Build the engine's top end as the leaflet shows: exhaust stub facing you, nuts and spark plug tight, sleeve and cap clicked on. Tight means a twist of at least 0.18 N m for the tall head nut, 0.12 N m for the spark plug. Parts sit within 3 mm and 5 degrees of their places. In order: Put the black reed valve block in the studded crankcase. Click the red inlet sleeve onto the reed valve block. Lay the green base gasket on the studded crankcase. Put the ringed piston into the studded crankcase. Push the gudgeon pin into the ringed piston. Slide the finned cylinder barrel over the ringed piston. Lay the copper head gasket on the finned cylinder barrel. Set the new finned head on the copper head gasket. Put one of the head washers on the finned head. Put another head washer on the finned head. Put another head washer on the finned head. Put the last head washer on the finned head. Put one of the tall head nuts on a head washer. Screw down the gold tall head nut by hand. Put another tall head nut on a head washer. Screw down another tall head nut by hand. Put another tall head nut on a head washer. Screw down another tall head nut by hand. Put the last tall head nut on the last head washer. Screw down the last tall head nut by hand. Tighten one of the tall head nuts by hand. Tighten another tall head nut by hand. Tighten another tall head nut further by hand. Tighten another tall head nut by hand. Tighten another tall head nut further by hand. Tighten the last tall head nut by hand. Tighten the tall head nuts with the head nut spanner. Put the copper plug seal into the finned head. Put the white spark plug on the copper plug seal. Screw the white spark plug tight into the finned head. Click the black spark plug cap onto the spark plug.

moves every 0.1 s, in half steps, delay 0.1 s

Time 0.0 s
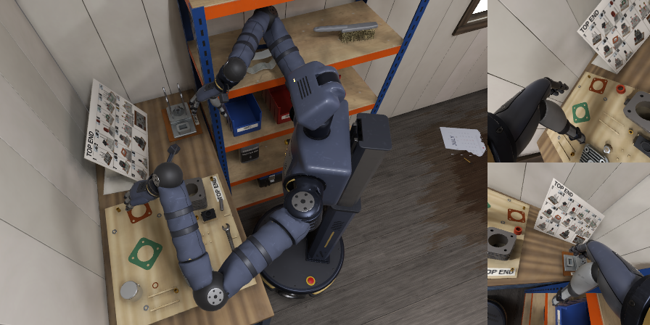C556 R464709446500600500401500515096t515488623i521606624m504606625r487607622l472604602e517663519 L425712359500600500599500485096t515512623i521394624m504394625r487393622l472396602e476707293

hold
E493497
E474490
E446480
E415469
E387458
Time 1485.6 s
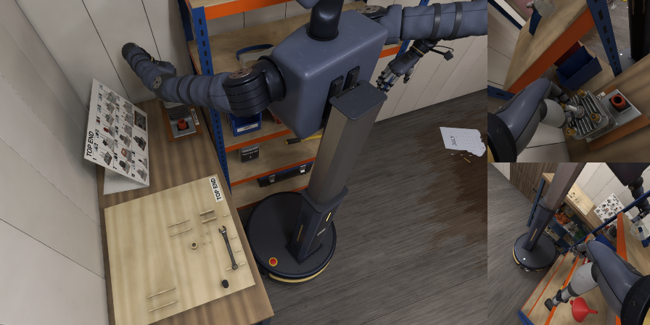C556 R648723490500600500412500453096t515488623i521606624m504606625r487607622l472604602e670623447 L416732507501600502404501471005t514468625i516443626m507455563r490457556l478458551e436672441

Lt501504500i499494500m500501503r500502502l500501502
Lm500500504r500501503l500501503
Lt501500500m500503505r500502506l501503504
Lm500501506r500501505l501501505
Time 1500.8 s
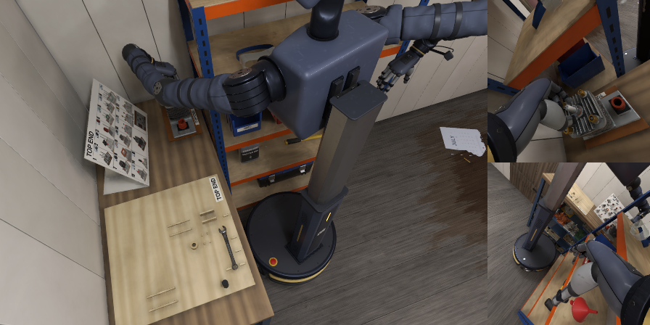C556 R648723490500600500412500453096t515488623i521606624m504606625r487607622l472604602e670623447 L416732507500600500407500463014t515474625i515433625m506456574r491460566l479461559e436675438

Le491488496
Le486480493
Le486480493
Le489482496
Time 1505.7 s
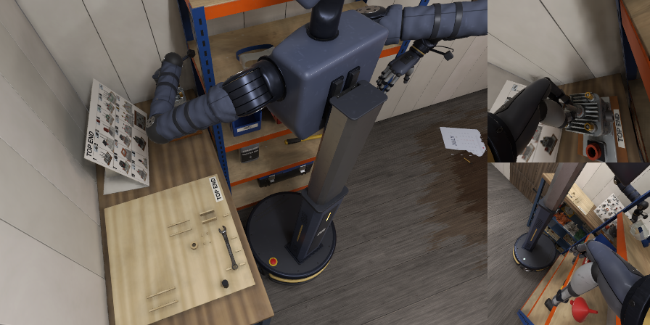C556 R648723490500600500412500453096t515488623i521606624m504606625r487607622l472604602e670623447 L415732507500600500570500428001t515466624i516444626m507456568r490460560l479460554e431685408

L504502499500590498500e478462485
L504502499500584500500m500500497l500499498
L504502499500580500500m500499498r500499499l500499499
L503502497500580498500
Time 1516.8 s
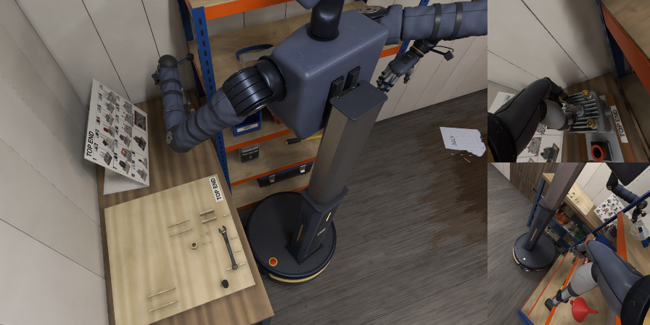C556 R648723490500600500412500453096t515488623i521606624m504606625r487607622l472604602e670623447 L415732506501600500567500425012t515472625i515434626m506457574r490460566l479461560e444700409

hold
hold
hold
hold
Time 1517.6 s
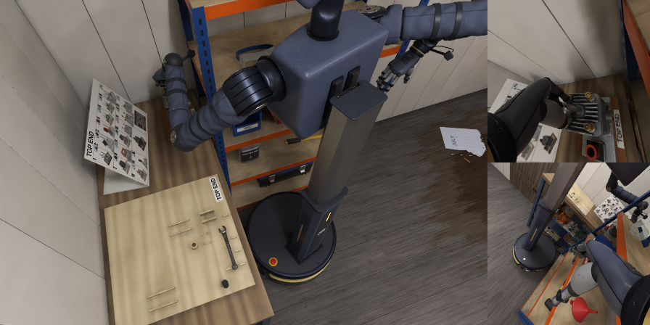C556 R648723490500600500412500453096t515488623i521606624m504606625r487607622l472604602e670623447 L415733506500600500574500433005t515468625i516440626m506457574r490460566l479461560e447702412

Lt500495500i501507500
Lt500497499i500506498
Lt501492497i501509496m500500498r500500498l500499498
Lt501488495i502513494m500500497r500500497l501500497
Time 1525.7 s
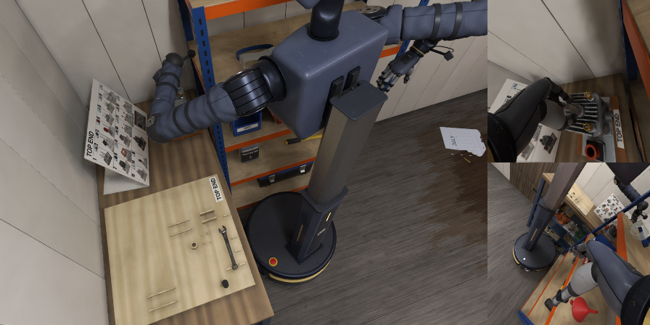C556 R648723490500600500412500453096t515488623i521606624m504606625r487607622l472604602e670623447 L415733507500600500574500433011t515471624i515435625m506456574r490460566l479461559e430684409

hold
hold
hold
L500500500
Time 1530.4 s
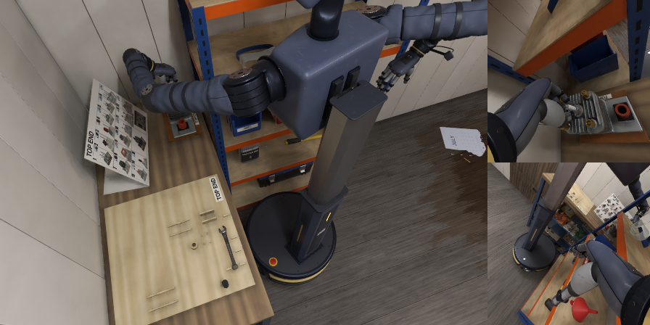C556 R648723490500600500412500453096t515488623i521606624m504606625r487607622l472604602e670623447 L415733507500600500415500448002t515465624i516442626m507455565r490458558l478459553e430670430

Lt500492498i502510497m500500499r499499499l500499499
Lt500489497m500500498
Lt499493498i500506498r500499499
Lt499496499i500504499m499500500
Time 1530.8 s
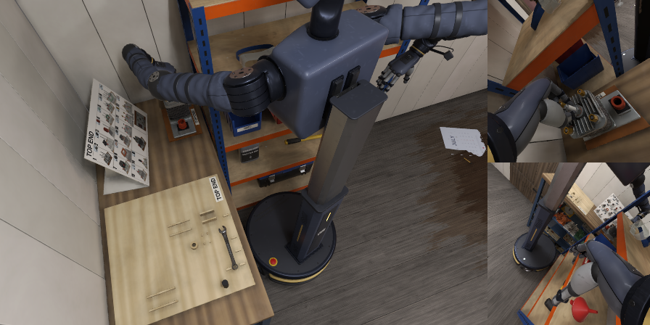C556 R648723490500600500412500453096t515488623i521606624m504606625r487607622l472604602e670623447 L416733507500600500406500466002t515466624i516443626m507455564r490457557l478459552e433668439

Lt500499500i500502500m500500501
Lt501501500i501500500
Lt501502500i501499500r500501500
Lt500503500i500497500
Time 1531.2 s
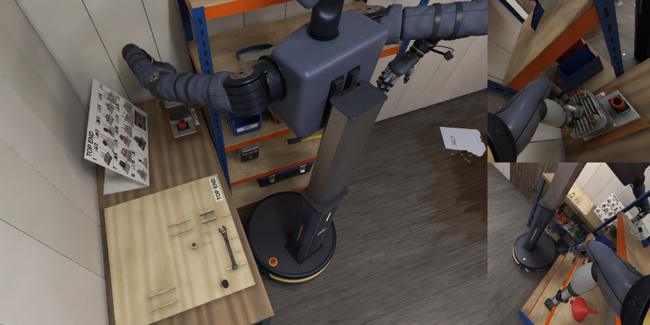C556 R648723490500600500412500453096t515488623i521606624m504606625r487607622l472604602e670623447 L416733507500600499406500466003t515467625i516442626m507455564r490457557l478459552e433668439

Lt500504500i499496500
Lt500504500i499494499m500500502r500502503l501502503
Lt500502500m500503505r500501506l500501503
Lm500502505r500501506l501502503
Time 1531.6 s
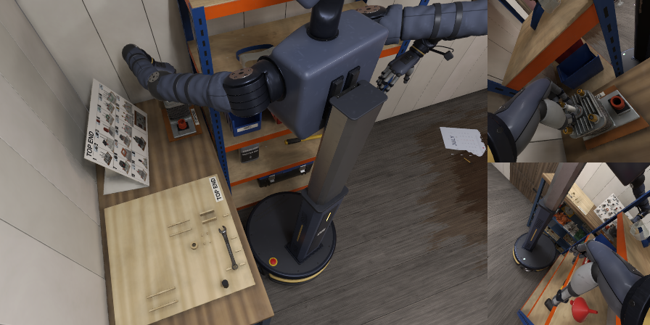C556 R648723490500600500412500453096t515488623i521606624m504606625r487607622l472604602e670623447 L416733507500600499406500466010t515471625i516438626m507455565r490459558l478459553e433668439

Lm500500503l500501505
L498500500500494500500m500500502r500500502
L498502500500464502500m500500502r500500502
L498500499500432502500r500500502
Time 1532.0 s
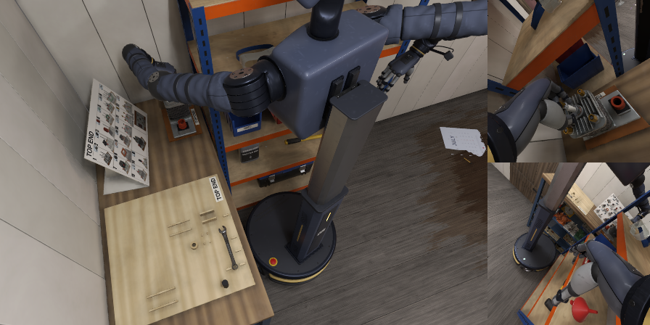C556 R648723490500600500412500453096t515488623i521606624m504606625r487607622l472604602e670623447 L416733507500600499407500464011t515472625i516435625m507457570r490460564l478461558e433669438

L497498497502414500500m499500502e461516388
L499498496502406500500m499500502
L501500498502406500500
L502500501502414500500m500499502
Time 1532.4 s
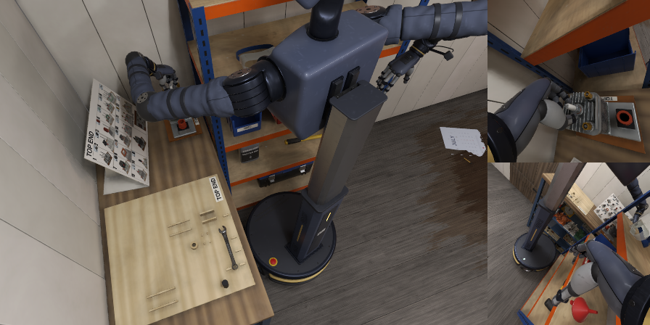C556 R648723490500600500412500453096t515488623i521606624m504606625r487607622l472604602e670623447 L415733506499600499443498418011t515472625i516435625m506458572r490460566l478461559e426672417

L502500501502422500500
L502500501502424500500e502514465
L500500502502424500500e515540476
L500500500502422500500e528560489
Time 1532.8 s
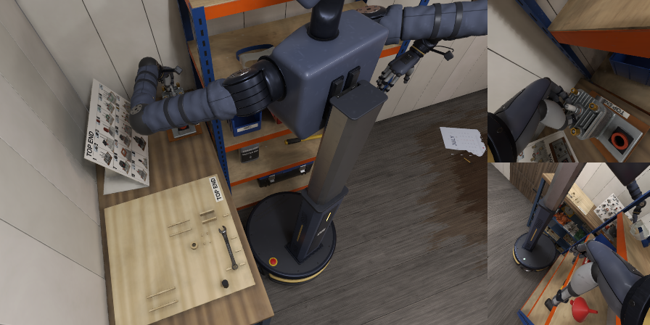C556 R649723490500600500412500453096t515488623i521606624m504606625r487607622l472604602e670623447 L415733507500600499500499400011t515472625i516435625m506457574r490460566l478461559e424672405

L498498500500414500500e542576504
L498500499500402500500e547574526
L498502499500416500500
L500500500499456502500
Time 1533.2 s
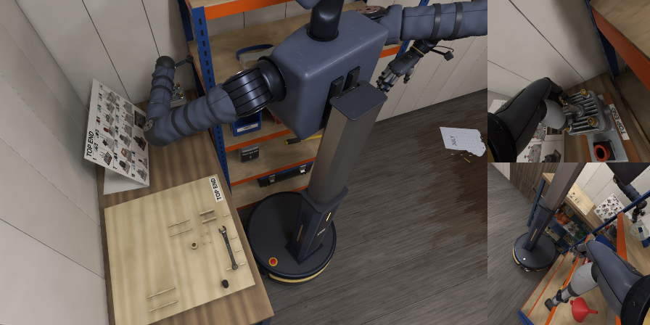C556 R648723490500600500412500453096t515488623i521606624m504606625r487607622l472604602e670623447 L415733506501600500560500420011t515472625i516435625m506457574r490460566l478461559e432687406

hold
hold
L498500499500500500500
Lt500494500i500504500
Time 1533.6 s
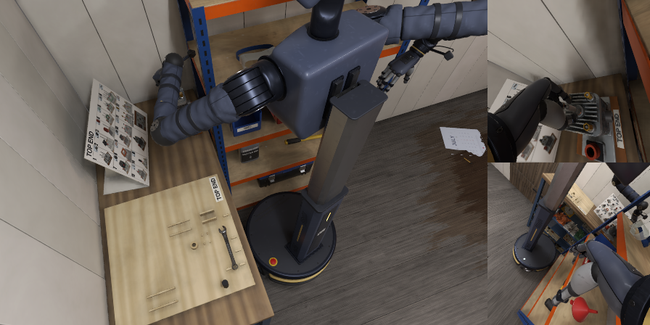C556 R648723490500600500412500453096t515488623i521606624m504606625r487607622l472604602e670623447 L415733507500600500574500433011t515472625i516435625m506457574r490460566l478461559e434689409

hold
Lt500494500i500504500
Lt500495500i500504500
Lt500500499i500504500
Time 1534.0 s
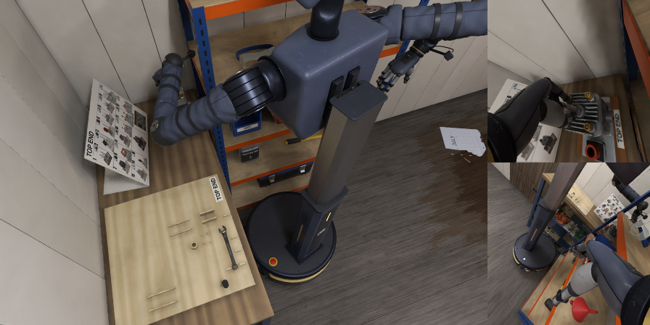C556 R648723490500600500412500453096t515488623i521606624m504606625r487607622l472604602e670623447 L415733507500600500574500433005t515467625i516438625m506457574r490460566l478461559e434689409

Li500504500
Li500505500
Lt500495499i500502499
Lt501490498i501505498m500500498r500500498l501500499
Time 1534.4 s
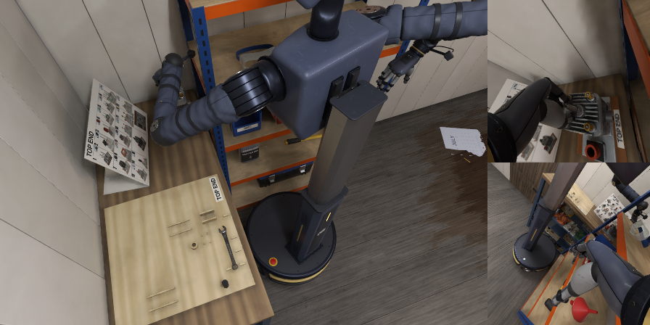C556 R648723490500600500412500453096t515488623i521606624m504606625r487607622l472604602e670623447 L415733506500600500574500433003t515468624i516442626m506457574r490460566l478461559e434689409

Lt501485496i501509496m500500497r500500497l501499497
Lt501487496m500500497
Lm500500497r500500497l501500497
Li502510497m500500497r500500497l500500498
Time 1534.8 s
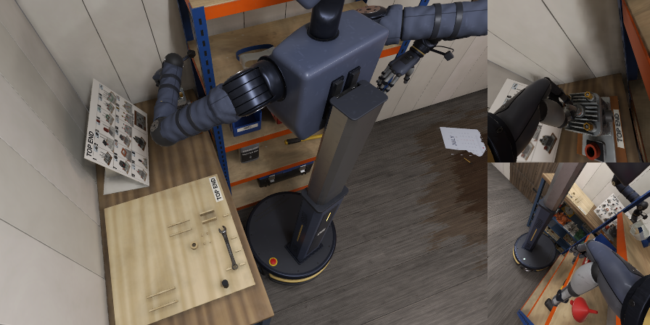C556 R648723490500600500412500453096t515488623i521606624m504606625r487607622l472604602e670623447 L415733506500600500574500433000t515465624i516442625m506456572r490460563l479460556e434689409

Lm500500497l500500498
Lm500500497r500500497l500500498
hold
Li501510496m500500497r500499497l500499498
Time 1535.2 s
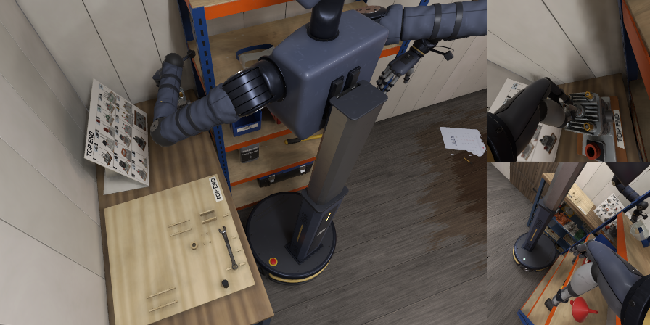C556 R648723490500600500412500453096t515488623i521606624m504606625r487607622l472604602e670623447 L415733506500600500574500433001t515465624i516443625m506456568r490460559l479460554e434689409

hold
L500500500500508500500m500500497
L500502500500546498500t502489497m500500497r499499499l500499499
L500502500498586499500e470460468
L500500500500594500500
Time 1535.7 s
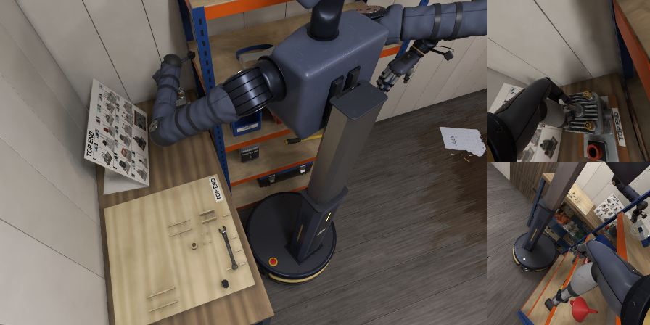C556 R649723490500600500412500453096t515488623i521606624m504606625r487607622l472604602e670623447 L415733506500600500564500423001t515465624i516443625m506456564r490459557l478459552e433688407

L502500500502586500500t500489497m500499499r500499499
L502500501502574500500
L502500501502544500500t496492498i502510497r500499499
L504500501500516500500t495492497i502511496
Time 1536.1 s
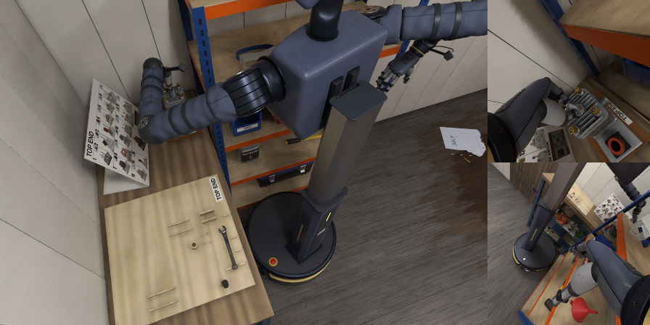C556 R648723490500600500412500453096t515488623i521606624m504606625r487607622l472604602e670623447 L415733506500600500505500400000t519464624i516442625m506455562r490458556l478458551e428680404

Lt495491497
Li502512496
Lt496490496i502511496
hold
L498502499
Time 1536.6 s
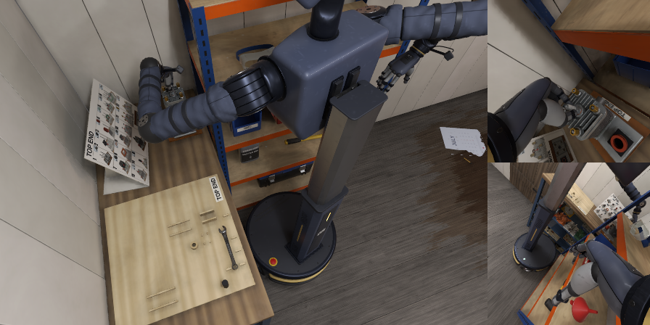C556 R648723490500600500412500453096t515488623i521606624m504606625r487607622l472604602e670623447 L415733507500600500498500400001t517464624i516442625m506455562r490457556l478458551e428680405

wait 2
L498502499500534498500
L500502498500568498500
L500502500500582500500
L500502500500576500500
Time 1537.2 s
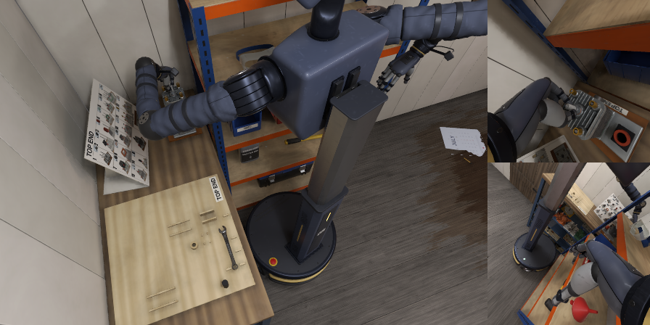C556 R649723490500600500412500453096t515488623i521606624m504606625r487607622l472604602e670623447 L415733506500600500474500403001t517464624i516441625m506455562r490457556l478458551e428679409

L502502500500548500500
L501500498500518500500
L501500498
Lt497491498i502512496
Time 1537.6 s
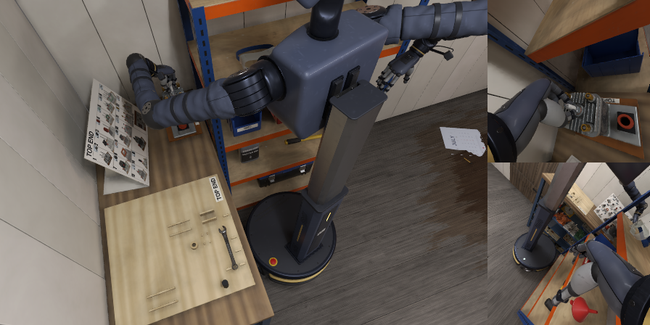C556 R648723490500600500412500453096t515488623i521606624m504606625r487607622l472604602e670623447 L415733507500600500441500419001t516464624i516441625m506455562r490457556l478458551e429678417

L500502498500506500500
L500502498498534500500
L501502498498562500500
L500502500500576500500
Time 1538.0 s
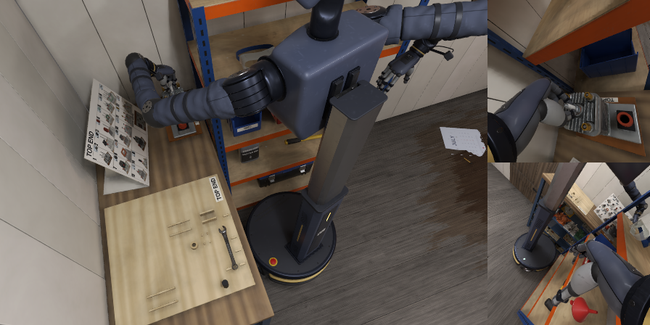C556 R648723490500600500412500453096t515488623i521606624m504606625r487607622l472604602e670623447 L415733506500600500433500426000t516463624i516441625m506455562r490457556l478458551e429678421

L498502500500574500500t497492497i502514495
L499502502500546500500
L499502502499516502500
hold
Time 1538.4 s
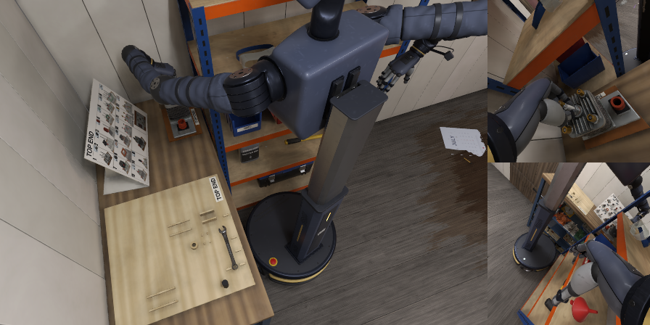C556 R649723490500600500412500453096t515488623i521606624m504606625r487607622l472604602e670623447 L415733506501600500406501465000t516464624i516442625m506455562r490457556l478458551e434672438

hold
hold
hold
hold
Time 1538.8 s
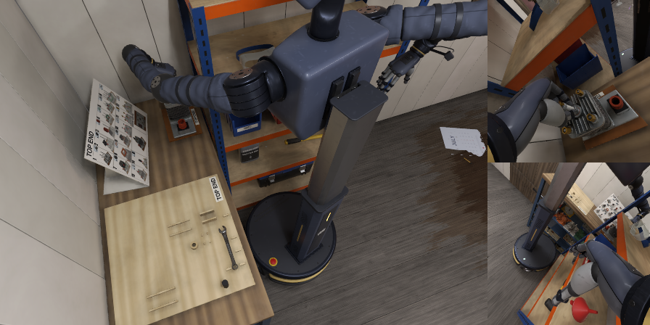C556 R649723490500600500412500453096t515488623i521606624m504606625r487607622l472604602e670623447 L416733506500600499406500466000t515464624i516443625m506455562r490457556l478458551e434671439

L499502502500500500500
hold
hold
hold
Lt499494498i501506498
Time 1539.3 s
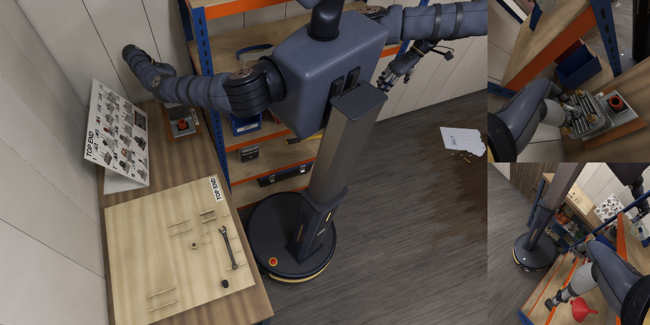C556 R649723490500600500412500453096t515488623i521606624m504606625r487607622l472604602e670623447 L416733506500600499406500467001t515465624i516442625m506455562r490457556l478458551e434671439

Lt500499500i500501500
Lt500501500i500499500
Lt500503500i500498500
Lt499504500i499497500
Lt499505500i499495500m500500502r500501501l500501501
Lt500504500i499495500r500503503l500501504
Lm500500505r500502506l500501503
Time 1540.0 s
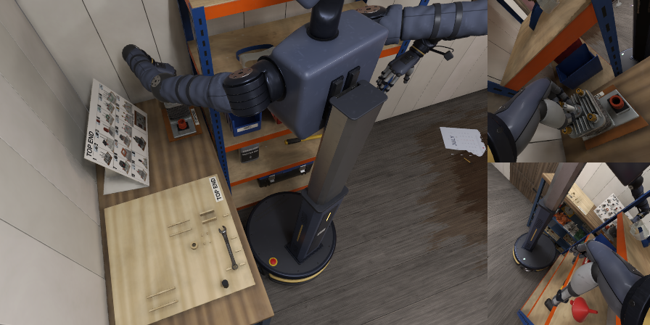C556 R648723490500600500412500453096t515488623i521606624m504606625r487607622l472604602e670623447 L415733506500600499406500467008t515470624i515438625m506455563r490458557l478459552e435671439

Lm500501508r500501504l501501505
Lt500501500r500500503l501501504
L500500500500488500500m500499504r500500502l501501504
L498500500500456500500m500500502r500500502l500500502
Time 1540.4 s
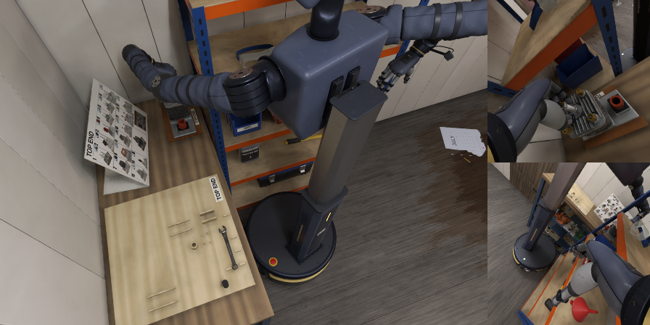C556 R648723490500600500412500453096t515488623i521606624m504606625r487607622l472604602e670623447 L415733506500600499406500466011t515471624i515435625m507456571r490460562l479461557e434671439

L498500499500432500500m500500502r500500502
L498498499502418500500r500500502l500500501
L500500498502408500500m500500502r500500502
L500500500502402500500e483516403
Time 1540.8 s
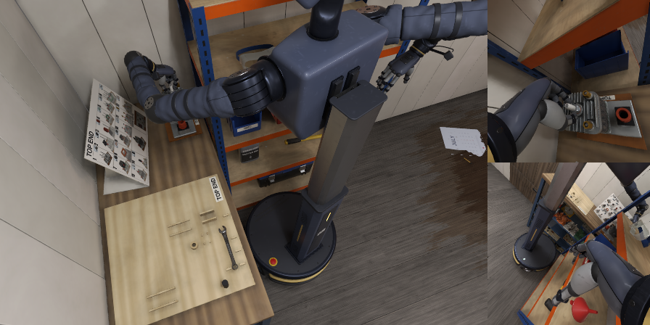C556 R648723490500600500412500453096t515488623i521606624m504606625r487607622l472604602e670623447 L415733506500600499436499423011t515472624i515435625m507456573r490460565l478461559e430678423

L502500501502404500500r500500501e494518421
L504500501502408500500e516540447
L502500501500406502500e543568472
L499500502500402502500e554574494
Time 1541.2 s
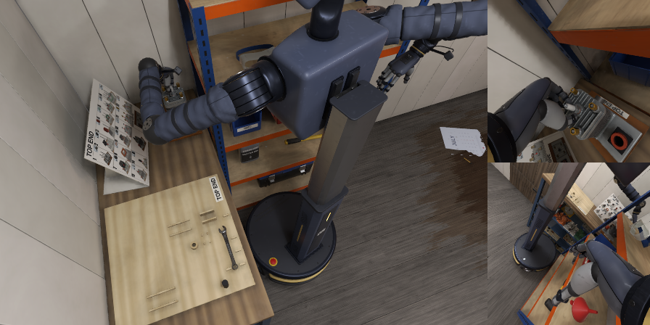C556 R648723490500600500412500453096t515488623i521606624m504606625r487607622l472604602e670623447 L415733506501600499501499400011t515472624i515435625m507456574r490460566l478461560e430684406

L498500500500396500500
L498500500500394500500
L498500500500422502500
L500500500499466502500
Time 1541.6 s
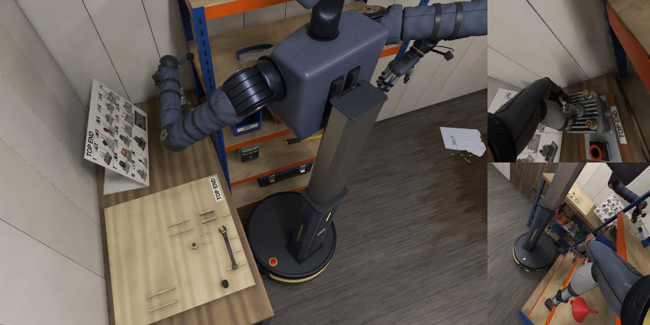C556 R648723490500600500412500453096t515488623i521606624m504606625r487607622l472604602e670623447 L415733507501600501569500427011t515472624i515435625m507456574r490460566l478461560e440697408

hold
hold
L500502498500500500500t500499500i500501500
Lt500496500i500504500
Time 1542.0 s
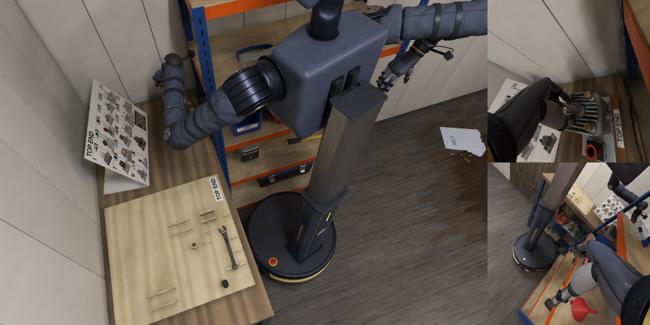C556 R648723490500600500412500453096t515488623i521606624m504606625r487607622l472604602e670623447 L415733506500600500574500433011t515472624i515435625m507456574r490460566l478461560e442698410

hold
Lt500496500i500504500
Lt500496500i500504500
L500500500t500496500i500504500
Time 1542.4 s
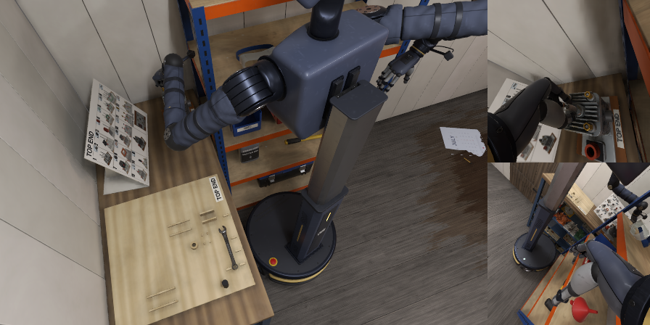C556 R649723490500600500412500453096t515488623i521606624m504606625r487607622l472604602e670623447 L415733506500600500574500433005t515467624i515439625m507456574r490460566l478461560e442698410

Lt500501500i500505500
Lt500499500i500502500
Lt501495498i501504498m500500499r500500499
Lt501493498i501505498m500500497r500500497l501500497
hold
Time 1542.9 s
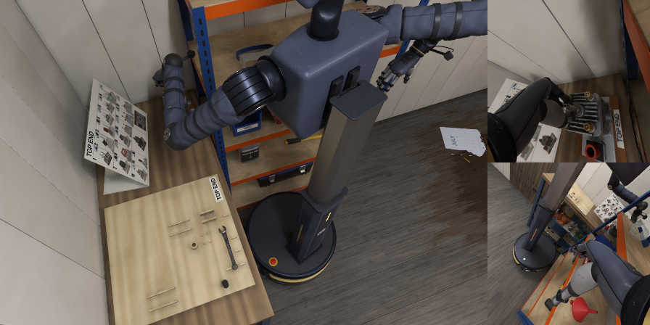C556 R648723490500600500412500453096t515488623i521606624m504606625r487607622l472604602e670623447 L415733506500600500574500433002t515466624i516442625m507456574r490460565l478461559e442698410

Li501505499m500500497r500500497
Lm500500497r500500497l500500498
Li501506498m500500497l500500498
Lm500500497r500499498l500499498
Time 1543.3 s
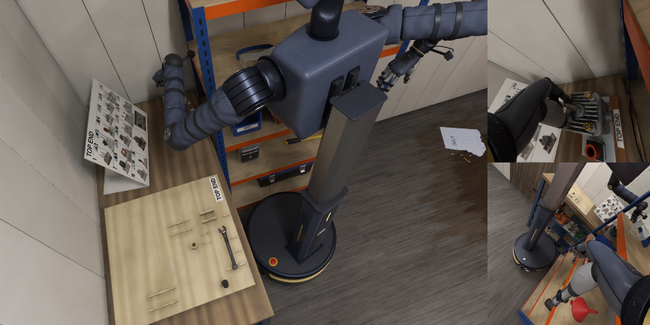C556 R648723490500600500412500453096t515488623i521606624m504606625r487607622l472604602e670623447 L415733506500600500574500433002t515466624i516442626m507456570r490460561l479461556e442698410

Lt501493499m500500497l500499498
Lr500499498
Lt501493498i501506498m500500498l500499498
Li501507498r500499498
hold
L500500502t501493498m500500499r499499499
Lt501492498
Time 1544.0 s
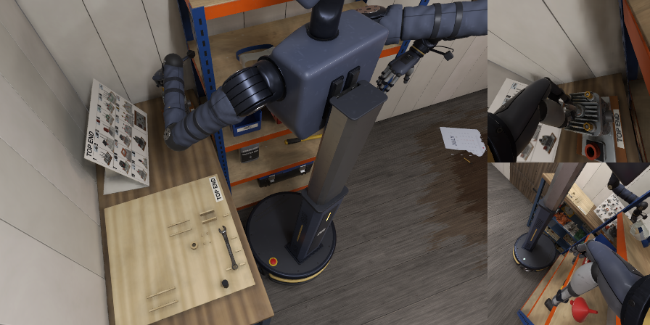C556 R648723490500600500412500453096t515488623i521606624m504606625r487607622l472604602e670623447 L415733506500600500574500433001t515466624i516443625m507456565r490458558l478459552e442698410

Lm500500499r500499499l500500499
Lm500500499
Li501508497m500499498
L500500502500510500500t501491497r500499499
L500500502500540500500
L500500502500566500500l500499499
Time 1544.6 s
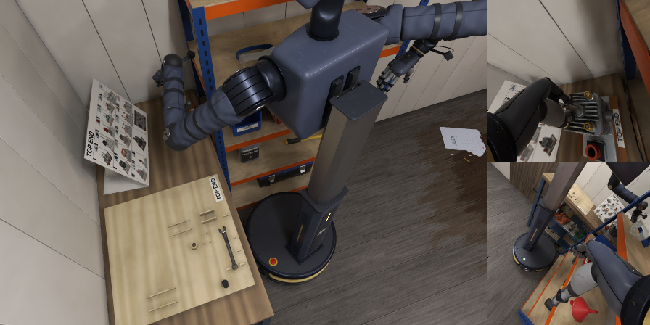C556 R648723490500600500412500453096t515488623i521606624m504606625r487607622l472604602e670623447 L415733507500600500570500428002t515466624i516443625m507455563r490457556l478459551e442698410

L500500502500576500500
L500500502500568500500t500495499i501504499m500501501l501500500
L500498502502540500500t499495499m500501502r500501502l501501502
Lt498495499i501505499
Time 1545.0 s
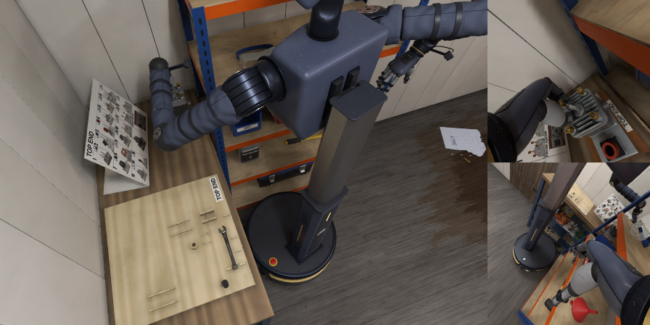C556 R648723490500600500412500453096t515488623i521606624m504606625r487607622l472604602e670623447 L415733507500600499530500405002t517465624i516442625m507455563r490457556l478458551e436692406

Lm499500502r500501502
Lt498494498l500500501
L500502500500508500500
L500502500500532500500
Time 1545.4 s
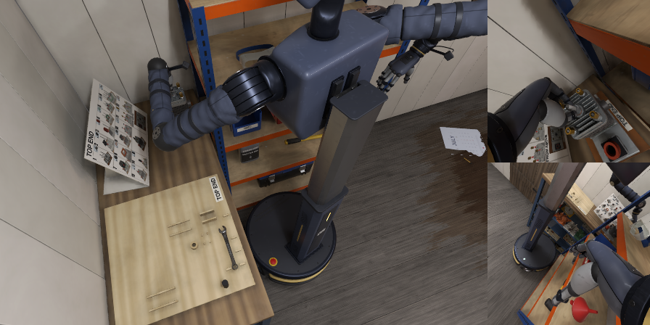C556 R649723490500600500412500453096t515488623i521606624m504606625r487607622l472604602e670623447 L415733507500600500524500403002t516466624i516442626m506456566r490458559l478459553e436692405

L500500500498554500500
L500500500498564500500m500500501r500500501
L498500500500558500500t499493498i501507498
L498500500501534498500t498493498m500500499r500500499
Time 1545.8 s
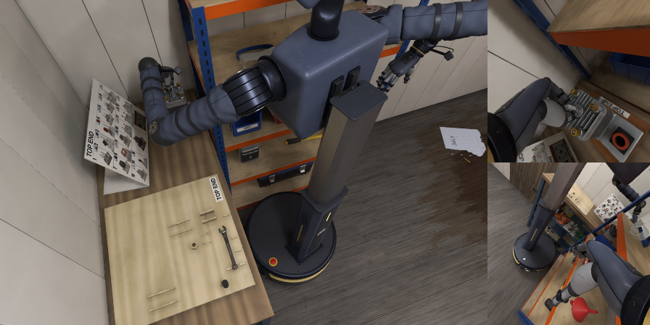C556 R648723490500600500412500453096t515488623i521606624m504606625r487607622l472604602e670623447 L415733507500600499485499401002t516466624i516442626m506456566r490458559l478459553e433688408

L500500500t498494498i501505498m500500499r500500499
hold
Lm500500501r500500501
L500500500500508500500t497495499
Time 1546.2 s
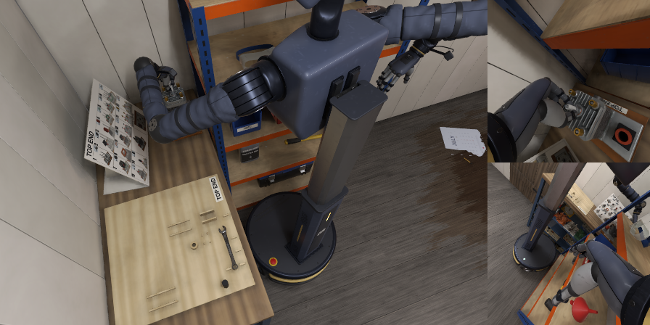C556 R648723490500600500412500453096t515488623i521606624m504606625r487607622l472604602e670623447 L415733507500600500476500403002t517465624i516442625m506455566r490458558l478459553e433687410

L500500500498532500500
L500500500498554500500
L502500501500564500500
L502500501500556500500
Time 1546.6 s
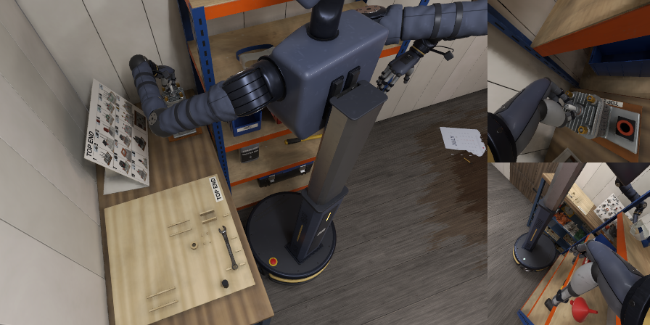C556 R648723490500600500412500453096t515488623i521606624m504606625r487607622l472604602e670623447 L415733507500600499450500414002t515465624i516442625m506455567r490458559l478459553e433685415

L500500500500532500500
Lt499493498i501507498
L500500500500502500500t499495498i500505498r500500499
Li500505499
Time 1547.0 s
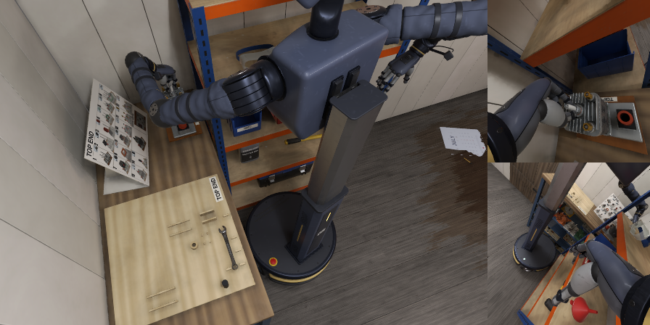C556 R648723490500600500412500453096t515488623i521606624m504606625r487607622l472604602e670623447 L415733507500600500433500426002t515466624i516442625m506455567r490458559l478459553e433683422

hold
L500498500500508500500t500494499
L500500500500532500500i501506498
L500500500500554500500
